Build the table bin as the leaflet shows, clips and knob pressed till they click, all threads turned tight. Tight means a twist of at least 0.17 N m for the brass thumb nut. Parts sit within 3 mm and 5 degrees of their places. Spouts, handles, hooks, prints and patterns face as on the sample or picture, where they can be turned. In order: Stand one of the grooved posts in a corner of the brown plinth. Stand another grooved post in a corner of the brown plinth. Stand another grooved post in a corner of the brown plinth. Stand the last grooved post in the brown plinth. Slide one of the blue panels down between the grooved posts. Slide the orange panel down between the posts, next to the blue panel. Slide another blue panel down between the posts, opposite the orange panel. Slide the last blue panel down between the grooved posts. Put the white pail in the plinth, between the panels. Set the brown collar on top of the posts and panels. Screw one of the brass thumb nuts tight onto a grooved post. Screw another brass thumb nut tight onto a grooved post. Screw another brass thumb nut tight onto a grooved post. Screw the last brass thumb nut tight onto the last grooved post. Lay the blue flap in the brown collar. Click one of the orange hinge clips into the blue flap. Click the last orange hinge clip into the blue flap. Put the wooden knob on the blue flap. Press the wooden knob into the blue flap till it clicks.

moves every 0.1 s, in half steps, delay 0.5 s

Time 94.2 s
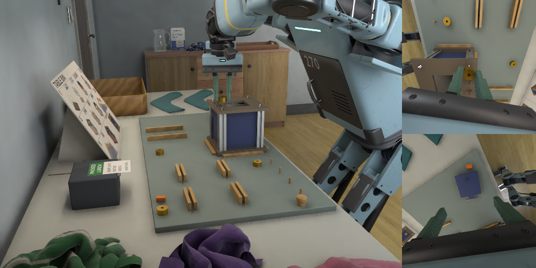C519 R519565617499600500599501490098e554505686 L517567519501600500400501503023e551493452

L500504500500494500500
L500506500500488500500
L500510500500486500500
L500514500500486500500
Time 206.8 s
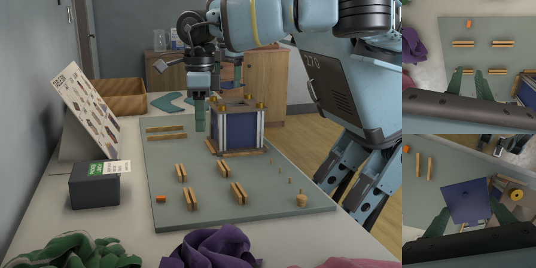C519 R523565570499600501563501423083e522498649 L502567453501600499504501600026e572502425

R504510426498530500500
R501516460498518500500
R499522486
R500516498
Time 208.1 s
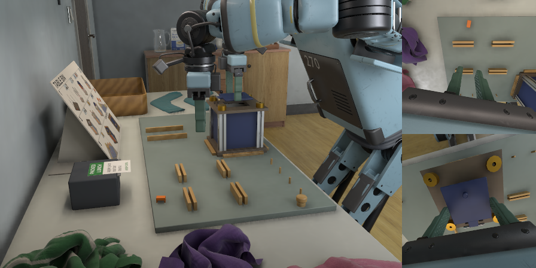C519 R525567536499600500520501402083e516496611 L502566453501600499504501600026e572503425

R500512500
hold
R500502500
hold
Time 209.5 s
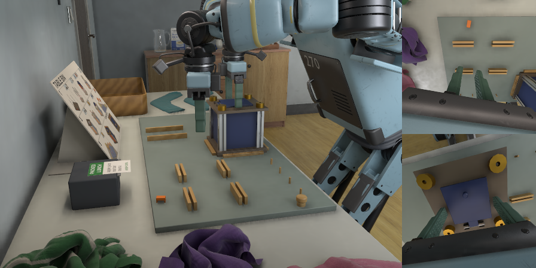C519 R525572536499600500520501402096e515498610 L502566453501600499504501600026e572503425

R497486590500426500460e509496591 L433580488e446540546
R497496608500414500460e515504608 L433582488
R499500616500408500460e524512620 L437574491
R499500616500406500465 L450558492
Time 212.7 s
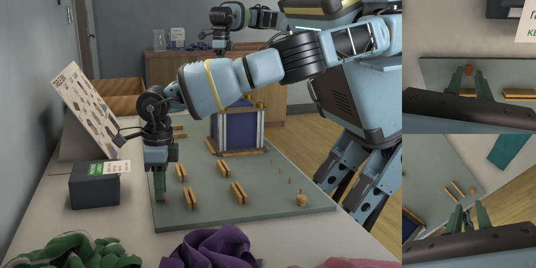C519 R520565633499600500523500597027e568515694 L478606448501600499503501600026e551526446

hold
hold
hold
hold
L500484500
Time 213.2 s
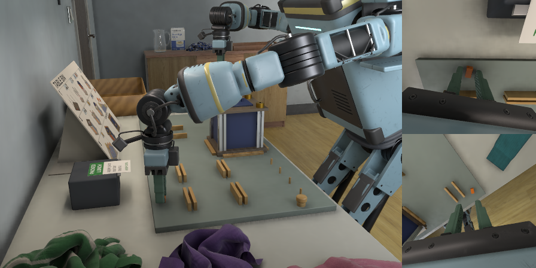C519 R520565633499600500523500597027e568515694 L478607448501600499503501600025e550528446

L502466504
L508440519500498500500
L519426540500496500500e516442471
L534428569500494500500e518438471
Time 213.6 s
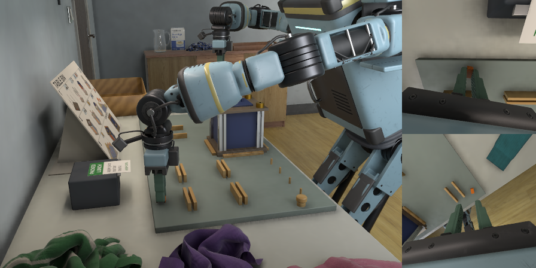C519 R520565633499600500523500597027e568515694 L478607448501600499503501600011e550528446

L547440592500492500500e516448479
L550446602500492500500e513454489
L552448605502492498500e504460500
L554448605502492498500e499460508
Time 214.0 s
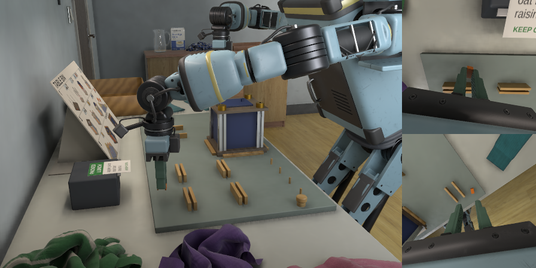C519 R520565633499600500523500597027e568515694 L479598451500600499502501600011e552523443

L551446607500492498500e495458518
L551448607500492498500
R500500500 L551448607502492498500
L551448607502492500500
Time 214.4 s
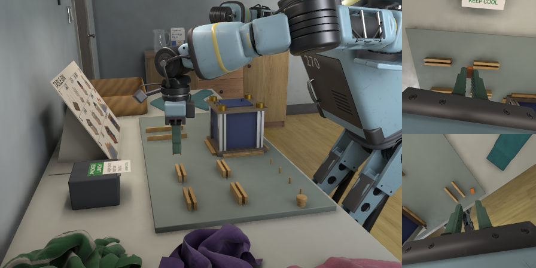C519 R521565633499600500523500597027e568515694 L488584471499600499496501600011e555511439

L551452607500492500500e482462547
L553466609500492500500e477466556
L552482605500492498500e477474558
L543498586502494498500
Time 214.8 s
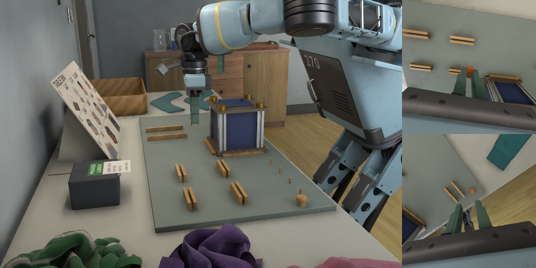C519 R520565633499600500523500597027e568515694 L499573494500600499490501599011e554502442

L531510563502496500500
L517522534
L505526512500498500500
L500520502
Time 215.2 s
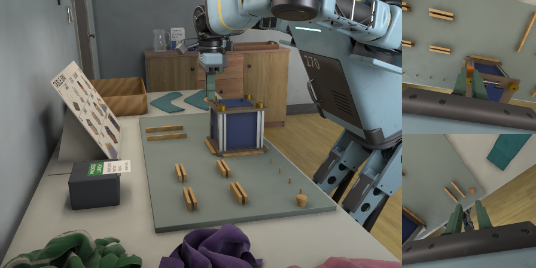C519 R521565633499600500523500597027e568516694 L510564517500600499484501599011e550495452

hold
hold
hold
L500506498
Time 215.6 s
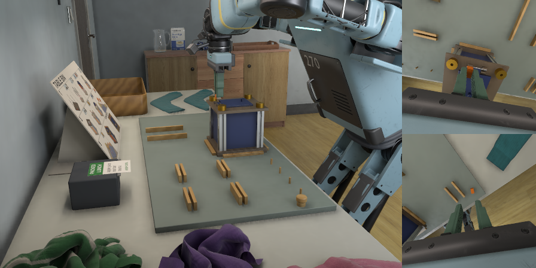C519 R520565633499600500523500597027e568515694 L515566529500600499481501598011e546494460

L500512498
L500516500
L500514500
hold
hold
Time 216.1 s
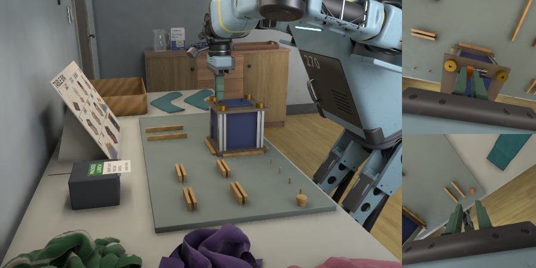C519 R520565633499600500523500597027e568515694 L515568529500600499481501598011e546495461

hold
L500510498
L500516498
L500522498500500498500
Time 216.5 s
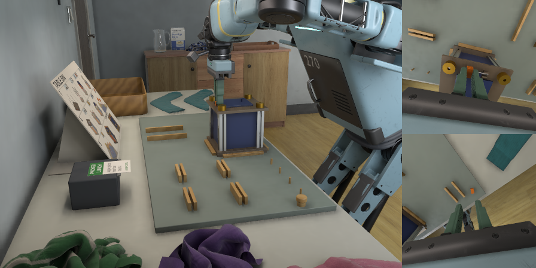C519 R520565633499600500523500597027e568515694 L515571529500600499481501598011e545497461

L500528496
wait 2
L500520496
L500512496
L500504496e500494502
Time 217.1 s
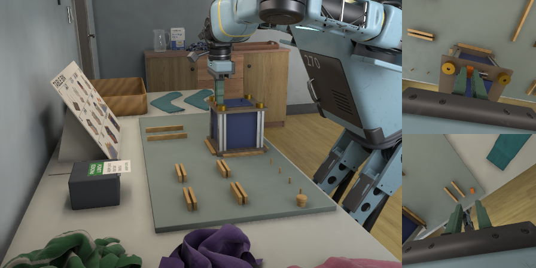C519 R521565633499600500523500597027e568515694 L515571529500600500481500598011e545497461

L500498496
L500496496
hold
hold
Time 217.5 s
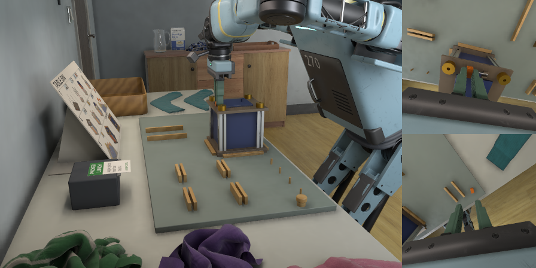C519 R521565633499600500523500597027e568515694 L515571529500600500481500598011e545497460

L500496498498500500511
hold
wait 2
R502508500 L500492498
R504522500 L502478496
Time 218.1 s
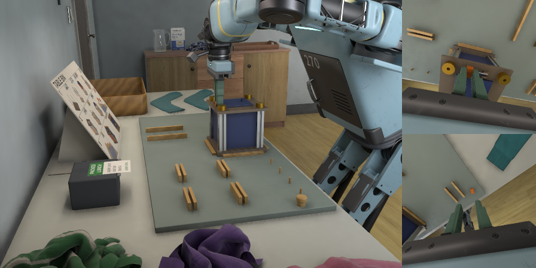C519 R520565633499600500523500597027e568515694 L515571529500600500481500598011e545496461

R508548501 L512470477502498500500
R514576503 L527472444502494500500
R518594501 L537482411500492500516e549486416
R520600502 L547494391500492500500e564492403
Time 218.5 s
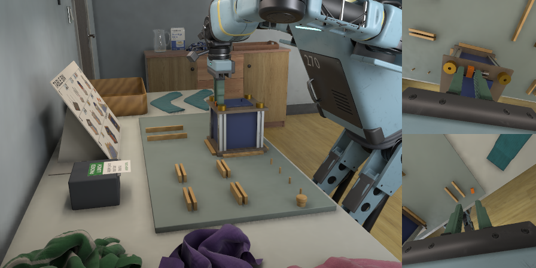C519 R520565633499600500523500597027e568515694 L516571529500600499481501598022e545496461

R516586501500500500500 L552502382500490500500e577504396
R510558503 L554504380500490498500e587512399
R506530500 L552502380498490498500e596512406
R504512500 L554504380498490498500e606520412
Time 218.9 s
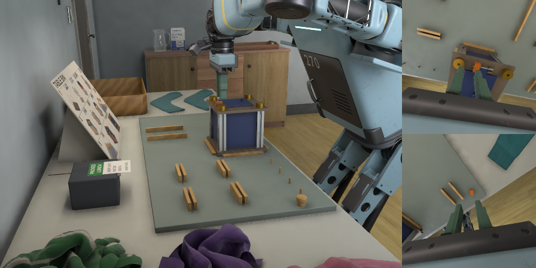C519 R522575633499600501523500597027e570517694 L518565523500600500479500598022e549493454

L554502380500490500500e615530421
L552502380498490500500e622540428
L552504380498490498500e625544442
L554504380498490498500e628554454
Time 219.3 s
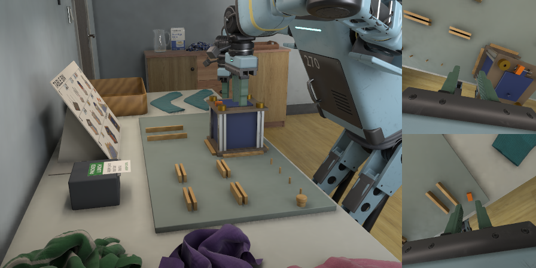C519 R525594634499600501523499597027e570520694 L530565499500600501472499596038e566494432

L552502384498490500500e627556468
L547504389498492500500
L539504411498494498500
L525502440498494498500
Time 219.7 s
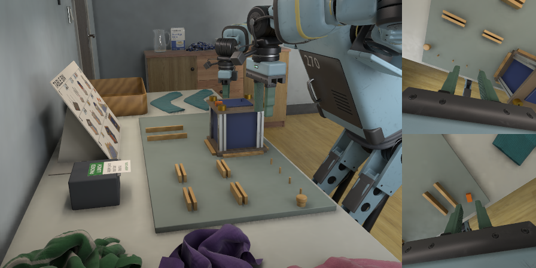C519 R526595634499600501523499597027e570520694 L542565473500600500465500594038e592500415

L513500467
L505500486
L500500496
L498500498500500500500
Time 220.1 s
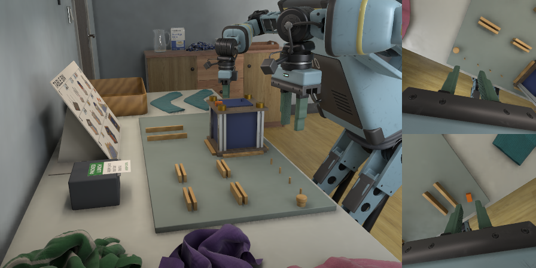C519 R526595634499600501523499597027e570520694 L554566449500600500458500591038e619512408

hold
L500500500
R500508500
R500520500
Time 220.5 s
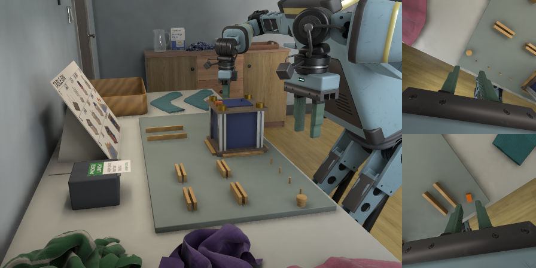C519 R526595634499600501523499597027e570520695 L558566440501600500456500590038e627517408

R500536500
R500550500500498498500
R498546500
R500528500
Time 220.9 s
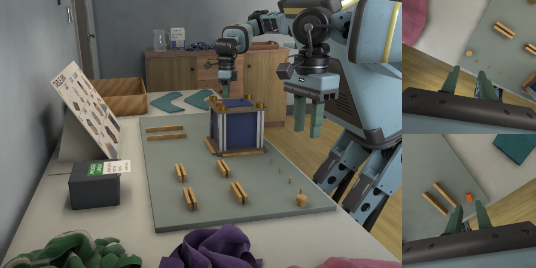C519 R526595634499600501523499597027e570520694 L557566440501600500456500590038e627517408

R500512500
R500504500
hold
R500500500500500500474
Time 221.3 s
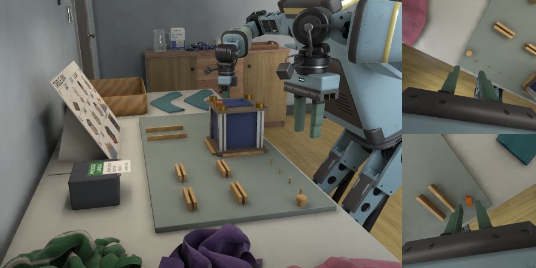C519 R526602634500600501522499598027e567521694 L557566440501600500456500590038e627517408

hold
hold
hold
hold
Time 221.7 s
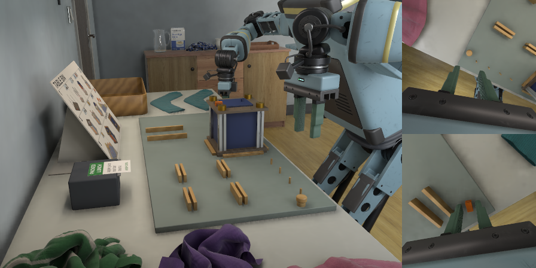C519 R526607634500600501522499598027e566522693 L557566440501600500456500590038e627517408

hold
R500486500
R500468498
R497446484500496500500
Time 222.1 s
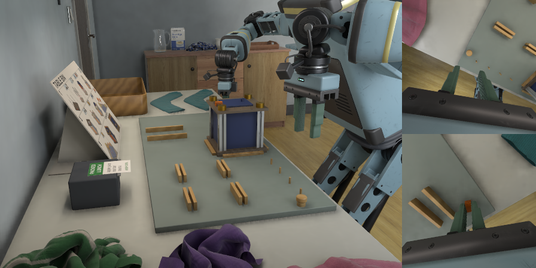C519 R526607634500600501522499598012e566522693 L557566440501600500456500590038e627517408

R495430463500494500500e477482492
R490434431500490498500
R484446404500488498500
R481454392500486500500
R481454390500486500500
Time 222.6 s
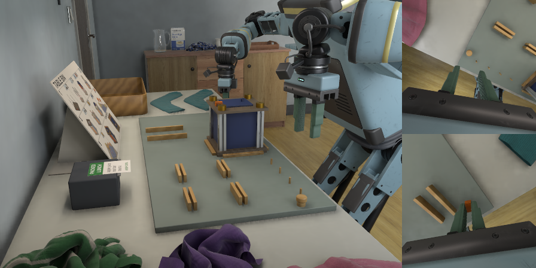C519 R526602634500600501522499598012e567522693 L557566440501600500456500590038e627517408

R483452392500486500500e402466420
R481452390498486500500e411464412
R481454390498486500500e421464407
R481454390500486500500
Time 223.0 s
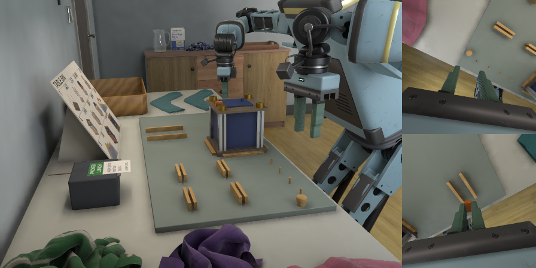C519 R523588617500600501514499599012e555517688 L557566440501600500456501590038e627517408

R481452390500486502500
R481454390498486500500
R481456390498486500500e460472396
R481460388498486500500e468472395
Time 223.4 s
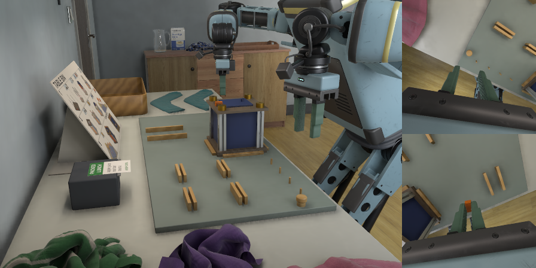C519 R520578592500600501503499600012e534510670 L557566440501600500456501590038e627516408

R481472388500486500500
R481486394500486502500
R485504414498490502500
R489514441498494502500
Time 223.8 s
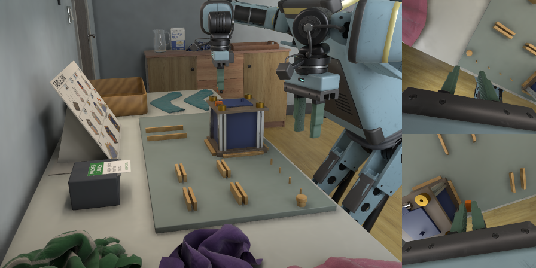C519 R516567568500600501493499600012e520504647 L557566440501600500456501590038e627516408

R492524469500496500500
R497526490500498500500
R500518500
hold
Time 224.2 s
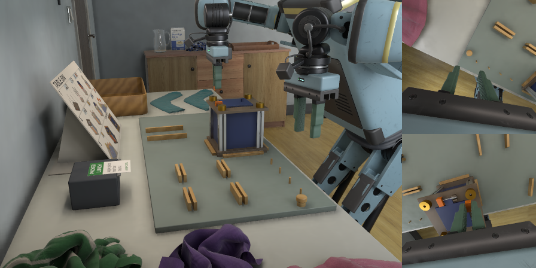C519 R513562544500600501482499598012e515501623 L557566440501600500456501590038e627517408

hold
hold
R498506500
R498514500
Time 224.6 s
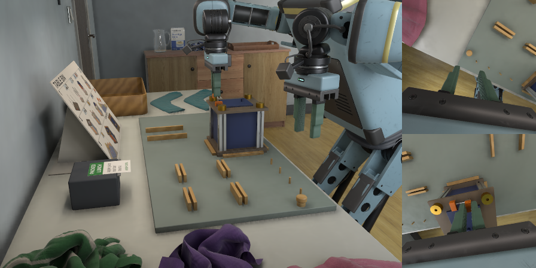C519 R512567538500600501480499598012e514504615 L557566440501600500456500590038e627517408

R500516500
R500514500
R500508500
hold
hold
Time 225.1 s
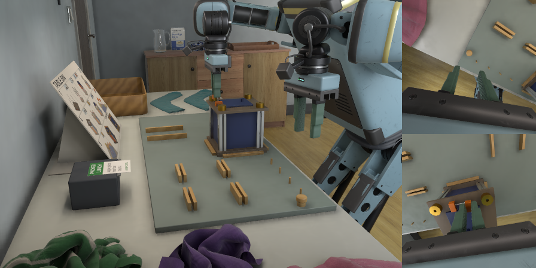C519 R512568538499600501480499598012e514504615 L557566440501600500456500590038e627517408

R500510502
R500516502
R500524502
R500528502
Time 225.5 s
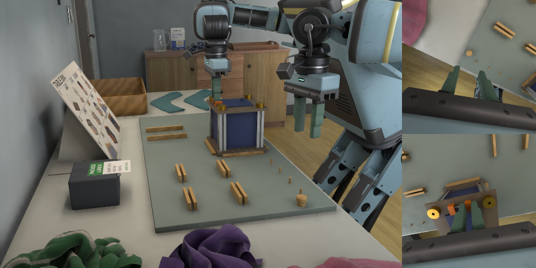C519 R512570538499600500480499598012e514506615 L557566440501600500456500590038e627517408

hold
hold
R500520502
R500514502e500500500
R500506502e502492504
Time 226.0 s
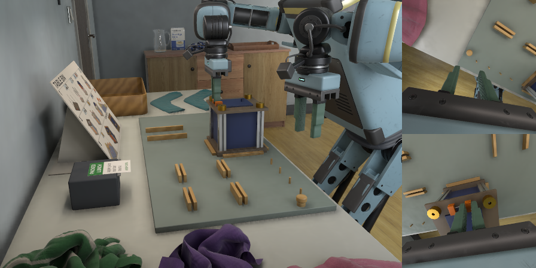C519 R512570538499600500480500598012e514506615 L558566440501600500456500590038e627517408

R500498502e502492504
Re500498500
R500496502
hold
hold
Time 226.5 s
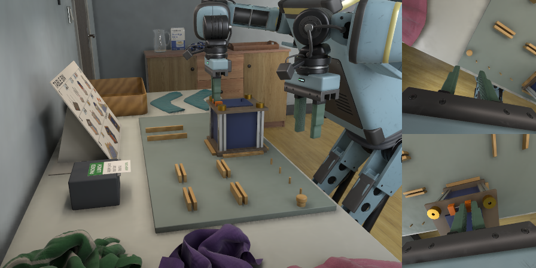C519 R512570538499600500480500598012e514506615 L558566440501600500456500590038e627517408

R500496502500500500511
hold
hold
hold
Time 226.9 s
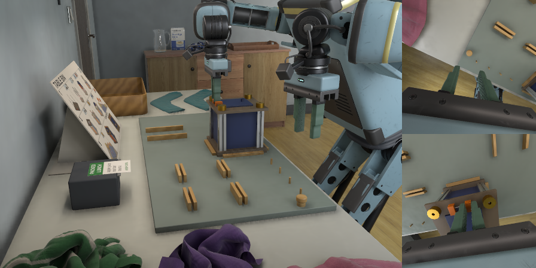C519 R512570538499600500480499598012e514505615 L557566440501600500456500590038e627517408

R498498500 L500504500
R500488502 L500514500
R501478510 L500530500
R501474540 L500558500
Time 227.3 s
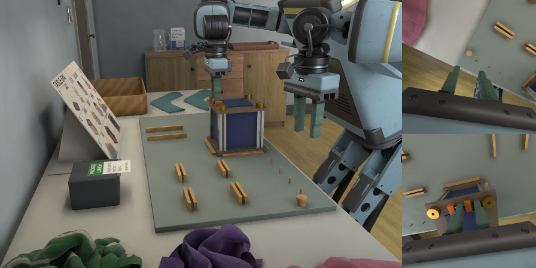C519 R512570538499600500480499598023e514505615 L557566440501600500456500590038e627517408

R502476574500500500538 L500582500
R502480600 L500592502
R503486613 L498588502
R502490619e535496613 L498566502
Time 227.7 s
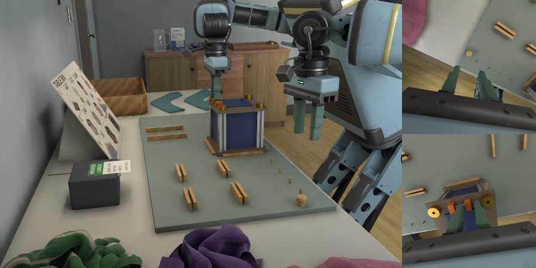C519 R512568538499600500480500598023e514504615 L557568440501600500456500590038e627517408

R502490619e545496614 L500542500
R503488617e551502607 L502518500
R503490617e558510603
R503488617e568510598 L500500500
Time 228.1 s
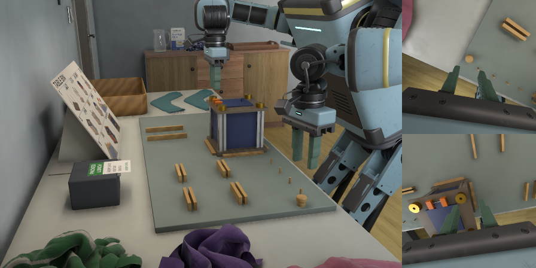C519 R512563556499600500480500598047e516502630 L557586440501600500456500590038e626518408

R503490615e575512592
R501490604
R500492592
R501492566
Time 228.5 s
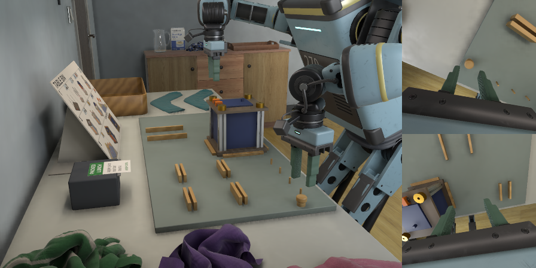C519 R512561581499600500480500598061e525502655 L557593441501600500456500590038e624519408

R501496540
R501498516
R500500504
hold
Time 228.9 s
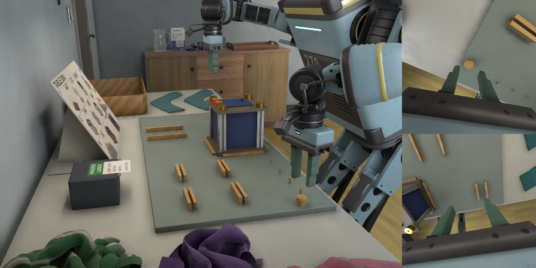C519 R511558606500600500480500598061e540505675 L557593441501600500456500590038e624519408

hold
L500514500
L500532500
L500550500
